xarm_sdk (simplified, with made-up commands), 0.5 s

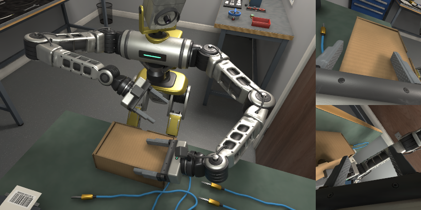R 352 93 977, 12 90 -43, -87 31 39, 75. L 523 98 947, -7 -96 -26, -99 5 9, 94. Base. Camera 874 210 1495, -72 -16 -68, -26 96 4
right.set_servo_cartesian([352.2, 93.4, 977.3, 137.5, 54.5, -146.3])
right.set_gripper_position(578)
left.set_servo_cartesian([522.7, 98.2, 946.7, 161.0, -74.0, -74.7])
left.set_gripper_position(725)
base.move(0.0, 0.0, 0.0)

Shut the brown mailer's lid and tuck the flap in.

right.set_servo_cartesian([386.1, 66.3, 979.6, 156.4, 54.8, -132.0])
left.set_servo_cartesian([527.1, 108.7, 978.3, 165.9, -70.1, -79.5])
left.set_gripper_position(748)
